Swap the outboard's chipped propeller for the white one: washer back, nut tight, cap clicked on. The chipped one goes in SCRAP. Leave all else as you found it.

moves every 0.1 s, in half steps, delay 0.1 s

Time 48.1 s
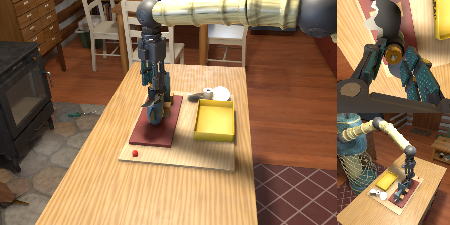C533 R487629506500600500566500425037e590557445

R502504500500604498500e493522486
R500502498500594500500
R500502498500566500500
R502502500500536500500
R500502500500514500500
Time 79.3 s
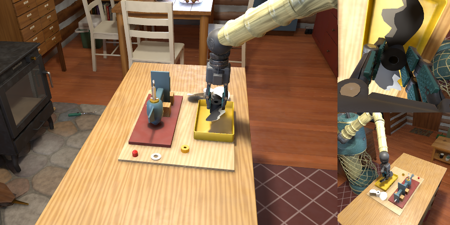C533 R543654510500600500599500484039e607535429

R502512498e498506491
R502526500e493512494
R502540500e491514502
R500544500e490512506
R500536498
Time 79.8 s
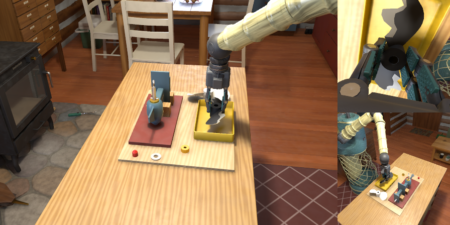C533 R543659510500600500599500484039e605538429

R500526498
R502516498
R502510500
R500506500
hold
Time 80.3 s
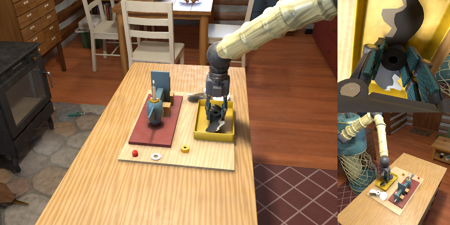C533 R543666510500600500599500484039e602541431

hold
R500504500500500500515
hold
hold
hold
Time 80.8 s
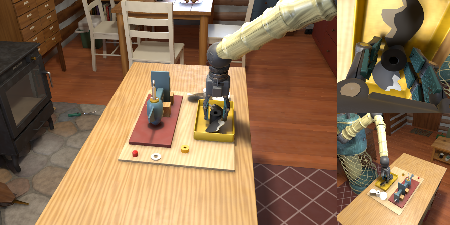C533 R543666510500600500599500484054e602541431

R500494500
R500480500
R500460502500494500503
R500438508500480500500
R501432525500458500500e526454522
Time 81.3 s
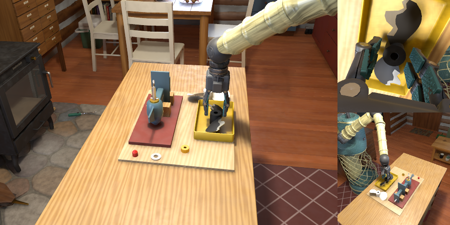C533 R543660511500600500599500487057e604538431

R498442549500436500500
R496464567500422500500
R493480578500414500500
R494492583500408500500e513468607
R495500579500406500500e513476609
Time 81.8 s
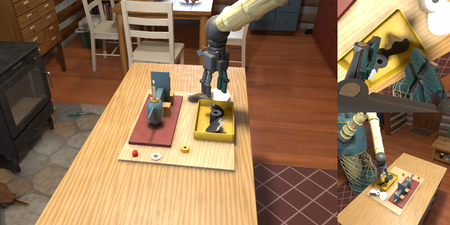C533 R542648527500600500585500552057e609526448

R495508579502408502500e514482612
R494516585502408502500
R496522583500418500500
R494526572500434500500
R495524550502458502500
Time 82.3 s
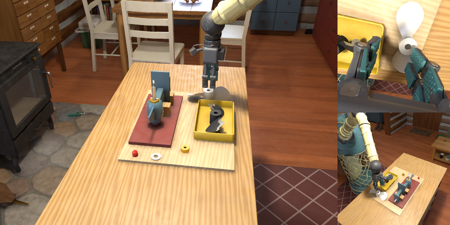C533 R541652549501600499520500598057e612524480

R500520529502480502500
R502512511
R502506502
R500504500500500500500
R500502498
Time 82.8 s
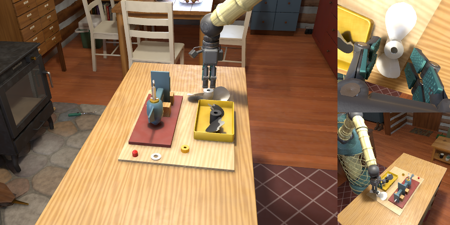C533 R541656555500600500506500600057e613526490

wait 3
R500500498
hold
hold
R502512498
R502524498
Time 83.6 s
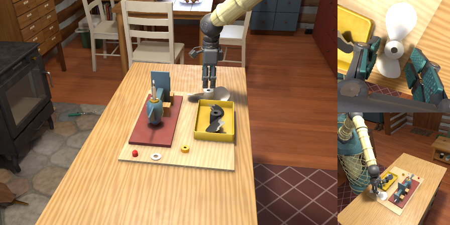C533 R541656555500600500505500600057e613526491

R502538500
R502544500e485516501
R502538500
R500524498
R502516498
